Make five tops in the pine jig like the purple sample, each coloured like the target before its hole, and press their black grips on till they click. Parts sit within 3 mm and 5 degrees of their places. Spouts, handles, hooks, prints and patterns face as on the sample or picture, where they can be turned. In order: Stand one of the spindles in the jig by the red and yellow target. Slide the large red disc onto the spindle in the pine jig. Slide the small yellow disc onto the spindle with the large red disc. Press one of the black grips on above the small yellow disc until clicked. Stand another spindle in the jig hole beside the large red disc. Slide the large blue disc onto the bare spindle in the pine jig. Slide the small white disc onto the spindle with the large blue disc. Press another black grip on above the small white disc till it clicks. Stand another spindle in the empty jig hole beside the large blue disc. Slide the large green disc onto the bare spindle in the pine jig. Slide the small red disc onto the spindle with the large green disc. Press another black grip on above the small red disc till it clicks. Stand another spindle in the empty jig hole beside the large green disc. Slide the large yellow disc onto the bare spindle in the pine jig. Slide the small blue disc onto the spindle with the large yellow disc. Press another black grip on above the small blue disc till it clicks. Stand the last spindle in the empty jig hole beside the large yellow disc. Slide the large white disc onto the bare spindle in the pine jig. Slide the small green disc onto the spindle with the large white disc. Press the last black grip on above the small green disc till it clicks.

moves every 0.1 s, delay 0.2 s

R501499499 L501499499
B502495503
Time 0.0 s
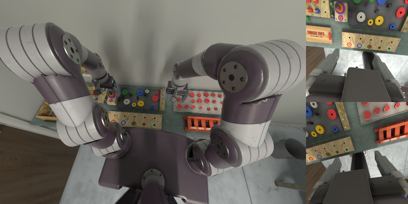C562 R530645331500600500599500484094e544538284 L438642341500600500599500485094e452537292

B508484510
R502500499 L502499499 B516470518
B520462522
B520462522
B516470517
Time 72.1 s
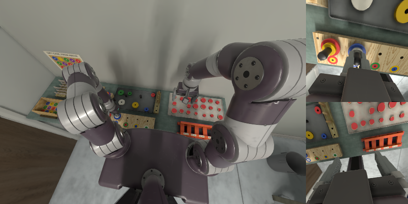C562 R543644329500600500599500484094e549536282 L430704332500600501599500485020e437579315

L501497498
hold
hold
L501502499
L501504499
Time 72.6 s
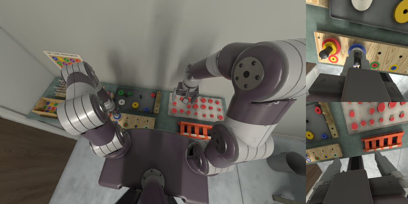C562 R543644329500600500599500484094e549536282 L430702331500600501599500485020e438578315

L500503499
L500501499500500500516
hold
hold
hold
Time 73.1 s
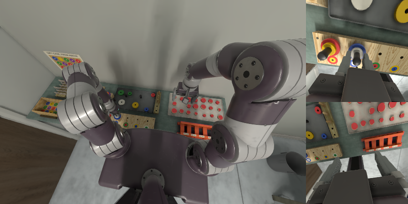C562 R543644329500600500599500484094e549536282 L430704331500600500599500485036e437579316

L500498499
L500490499
L501481499
L505469501
L511462503
L522462508
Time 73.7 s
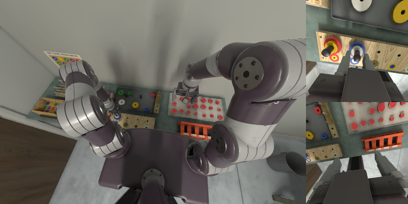C562 R543644329500600500599500484094e549536281 L430699331500600501599500485036e438576314

L533468513499499500494
L541479516
L546488519
L548496519
L548501519
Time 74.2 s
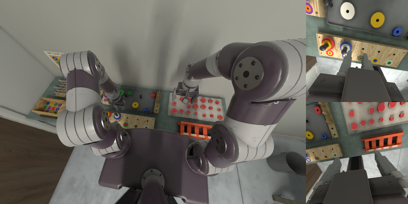C562 R543644329500600500599500484094e549536282 L445683338499600500599501486030e450562310

L548505520
L548507520
L548510519
L548512519
L547514518
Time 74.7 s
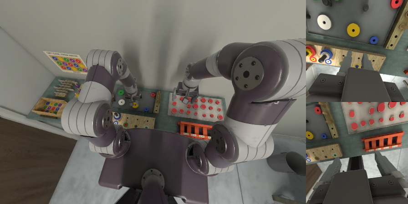C562 R543644329500600500599500484094e549536282 L470685349499600500599501486030e464565315

L546514519
L546516519
L546517518
L543518517
L538517515
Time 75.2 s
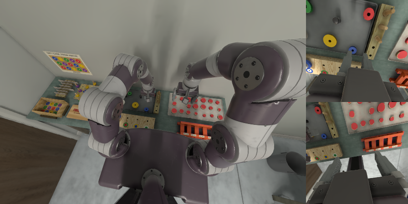C562 R543644329500600500599500484094e549536281 L496693360499600499599501486030e482578324

L529514511
L521510508
L511506504
hold
hold
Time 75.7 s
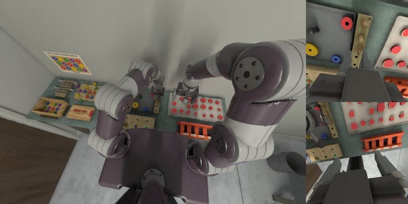C562 R542644329500600500599500484094e548536281 L510700366499600500599501486030e489587327

hold
hold
L500506498
L500514498
L500517498
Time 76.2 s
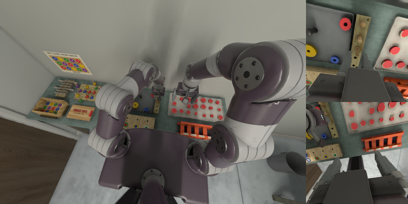C562 R543644329500600500599500484094e548536281 L510701366500600500599500486030e490589328

L500516499
L500512499
L500508499
hold
hold
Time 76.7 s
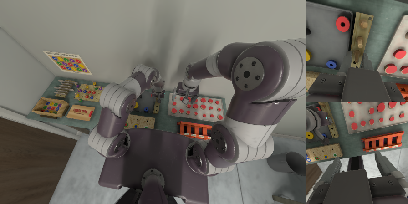C562 R543644329500600500599500484094e548536281 L510709366500600500599500486030e491595329

L499499499
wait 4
L499499499
hold
hold
hold
L500499499500500500471
hold
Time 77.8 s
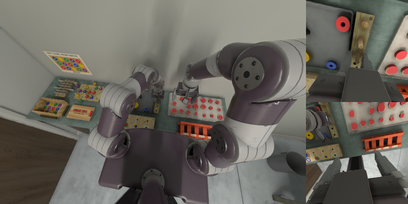C562 R543644329500600500599500484094e548536281 L510709366500600500599500486030e491595329

hold
hold
L499494499
L499485499
L492478495e493482493
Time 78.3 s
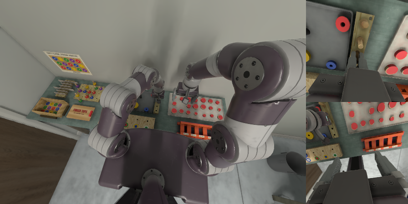C562 R543644329500600500599500484094e548536281 L510709366500600500599500486009e491595329

L479475488e485475488
Re500500503 L466478480500499500500e479472488
L456485475500497500500
L451491472500494501500
L450494472499491501500
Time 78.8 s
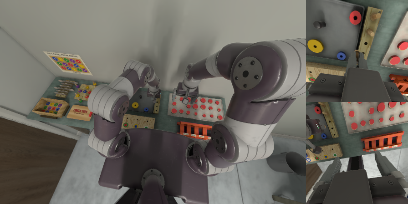C562 R542645329500600500599500484094e548536282 L500699360501600501599499487009e485585325

L450496472499489501500
L450498471499489501500
L451499471500490501500
L451501471500489501500
L453502473500489501500
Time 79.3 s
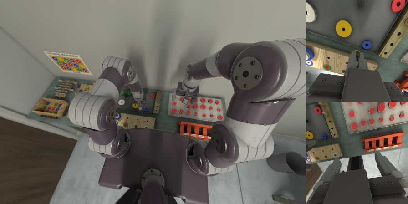C562 R543645329500600500599500484094e549536282 L474697346501600500600499504009e470576320

L456504475499490501500
L463504479500491501500
L472504483500492501500
L483503489500494501500
L492501495
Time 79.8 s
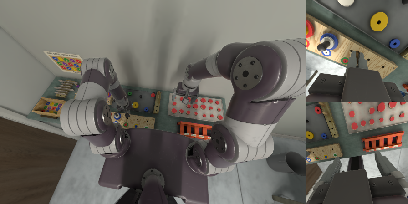C562 R543645329500600500599500484094e549536282 L451699333500600501597500523009e453574316

L498500498
hold
hold
hold
L502504494
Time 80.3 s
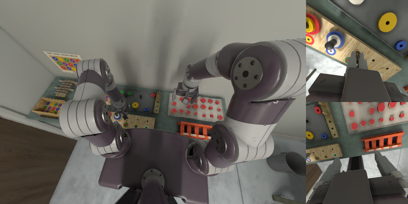C562 R543645329500600500599500484094e549536282 L449699331500600500597500525009e452574316

L504508490e502507497
Re500502497 L504508492e502509495
Re500500499 L502506496e501507496
L500506498e500506501
Re500499500 L500507499e499507502
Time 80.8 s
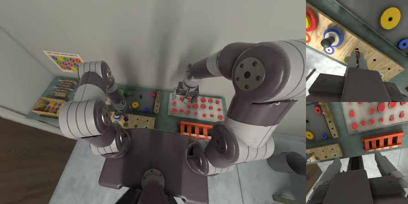C562 R543644329500600500599500484094e549536281 L450702329500600500597500525009e452576315

Re500499500 L500509499e499509501
Re500499501 L500510499e500511501
L500509499e500510500
Re500501498 L501506499e500507498
L501503499e500504498
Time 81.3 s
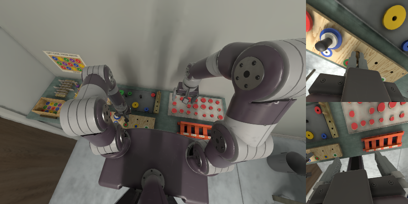C562 R543644329500600500599500484094e549536281 L450707329500600500597500525009e452581315

Re500499500 Le500501499
L500500499
hold
L500500499500500500515
hold
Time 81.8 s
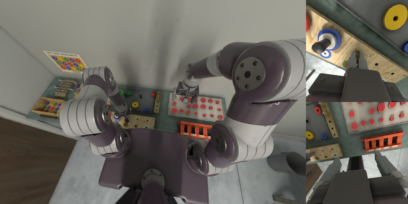C562 R543644329500600500599500484094e549535281 L450708329500600500597500525009e452582315

hold
hold
L500497499
L500490499
L499483502
L495483514
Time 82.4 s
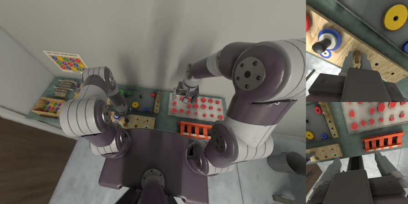C562 R543644329500600500599500484094e549535281 L450706329500600500597500525024e452581314

L490488529
L485495540500497500500
L483500546500495500540
L482503549500492500540
L482504548500490500532
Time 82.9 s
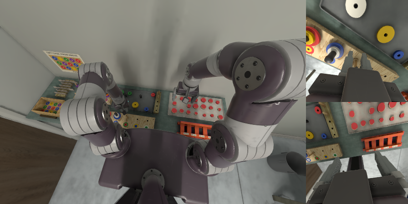C562 R543644329500600500599500484094e549535281 L445701342500600500596500528025e450578316

L483504548501489500500
L483504548501490500500
L483504547501490501500
L482504548501489501500
L484504545501489500500
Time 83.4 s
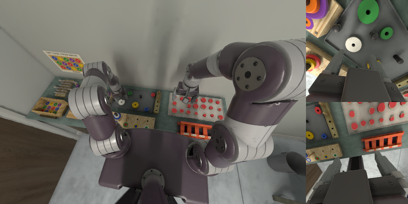C562 R543644329500600500599500484094e549535281 L434704370500600499589500546070e444591330

L485503541501490500500
L488502531501491501500
L492501522501493501500
L497500511
L500499503501499500500
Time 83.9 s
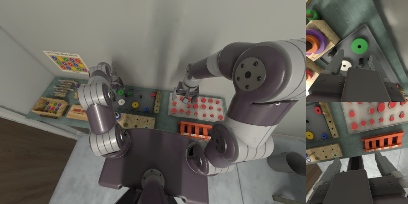C562 R543644329500600500599500484094e549535280 L427706389500600499580500560070e441603338

hold
hold
hold
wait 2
L501499500
hold
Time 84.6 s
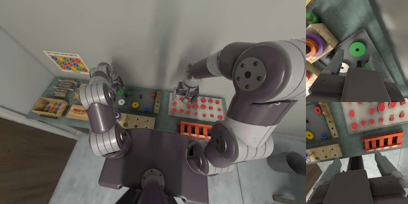C562 R543644329500600500599500484094e549535281 L427706390500600500579500561070e441604338

hold
L501498499
hold
L501504498
L501513497
L501521498
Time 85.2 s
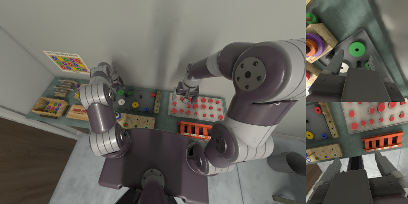C562 R543644329500600500599500484094e549535281 L427707390500600500579500561070e441605338

L501524498
L501520499
L501512499
L501505499
hold
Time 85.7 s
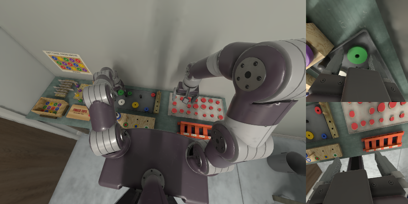C562 R543644329500600500599500484094e549535280 L427717390500600500579500561070e441613339

hold
hold
L500499499500500500460
L500499499500500500460
L501499499500500500460
L501499499500500500490
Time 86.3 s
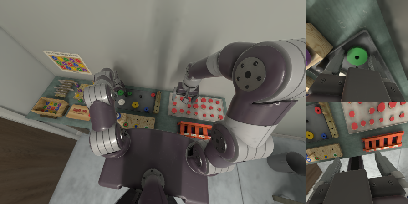C562 R543644329500600500599500484094e549535281 L427718390500600500579500561053e441614339

L501495499500500500490
L501487498500500500490
L502476496501502500500
L503466492500506500500
L506461485500511500500
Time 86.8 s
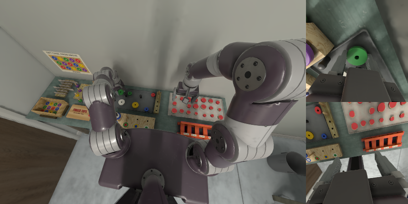C562 R543644329500600500599500484094e549535280 L428715389500600500579500561053e441612339

L510461477499515500500
L514466468499518500500e509460479
L516474462499518500500
L518482459499518500500
L519488456499519500500
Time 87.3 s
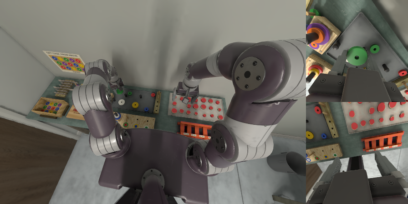C562 R543644329500600500599500484094e549536281 L432697379500600501592500540053e443592332

L519492455499519500500
L519496454499518500500
L519500454499518499500
L520503455499518499500
L519505457499518500500
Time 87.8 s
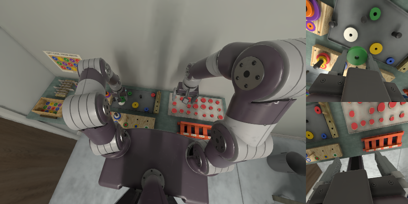C562 R543644329500600500599500484094e549535281 L442693357500600501600500508053e449577320

L517506460500518500500
L514506466500517500500
L510505475499514500500
L506504484499509500500
L503502492500504499500
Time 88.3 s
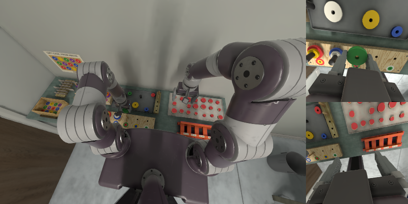C562 R543644329500600500599500484094e549536282 L451696337500600501597501476053e454573312

hold
L500499499500500500500
hold
hold
hold
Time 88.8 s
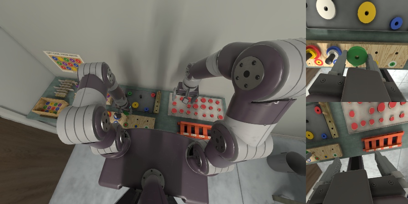C562 R543644329500600500599500484094e549536282 L452697334500600500596500470053e454574311

L499501493
L497503486
L496504484
L496505486
L498506491
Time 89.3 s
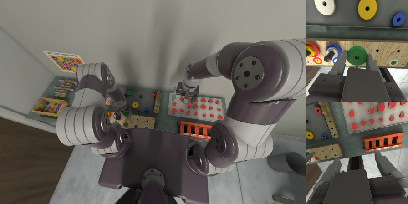C562 R543644329500600500599500484094e549536282 L451698331500600500596500470053e454574311

L499506497
L500506500
L500507500
Re500499500 L501510499e500510501
L501514499
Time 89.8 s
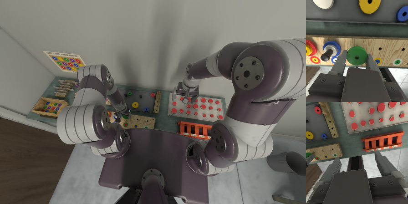C562 R543644329500600500599500484094e549535282 L450702328500600500596500470053e453576311

L500517499
L500518499
L500513499
L500507499
hold
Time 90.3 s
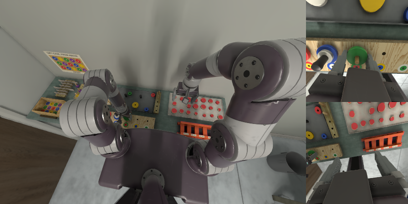C562 R543644329500600500599500484094e549535282 L450710328500600500596500470053e452584314

hold
hold
hold
L500500499500500500513
hold
hold
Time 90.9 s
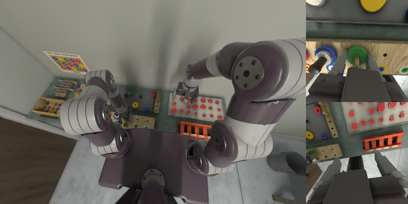C562 R543644329500600500599500484094e549536282 L450711328500600500596500470053e452586315

hold
L501494499
L501486499
L505482505
L514482515
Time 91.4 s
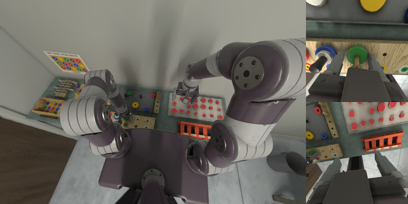C562 R543644329500600500599500484094e549536282 L450710328500600500596500470066e452585314

L523486526500503500500
L529493533500507500500
L532499537500512500477
L533501537500515499500
L533502537500518499500
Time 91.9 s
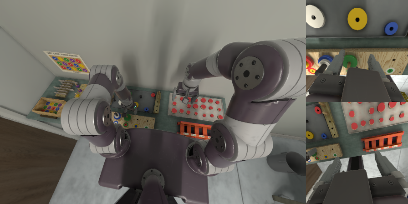C562 R543644329500600500599500484094e549535282 L460703340499600500593501464061e459580316

L533503537500519499500
L533503537501519499500
L533503537501519499500
L533503537500519499500
L534503537500519499500
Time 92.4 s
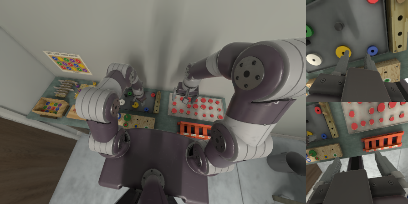C562 R543644329500600500599500484094e549535281 L477705360500600500577500436043e469587324

L533503536501519499500
L530502534501519500500
L525501528501517500500
L519501521501514499500
L511500513501510499500
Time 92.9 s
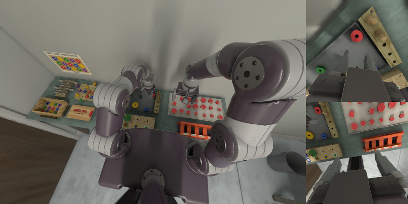C562 R543644329500600500599500484094e549535281 L493706379499600499551500414043e478597332

L505499505
hold
hold
hold
hold
